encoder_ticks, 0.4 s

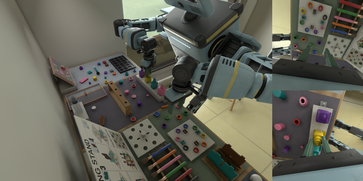R joints 120 25 -92 130 88 -89 165, 339 -63 93, -1 0 -100, -87 -49 0, 27. L joints 151 66 -112 126 -77 88 -27, 410 303 172, 0 0 -100, 100 10 0, 48. Torso joints 346. Base. Camera 728 602 666, -30 -67 -68, -90 43 -3
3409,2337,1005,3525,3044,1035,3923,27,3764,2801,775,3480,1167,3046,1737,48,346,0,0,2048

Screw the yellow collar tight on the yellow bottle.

3410,2335,1004,3528,3039,1033,3934,40,3764,2801,775,3480,1167,3046,1736,48,346,0,0,2048
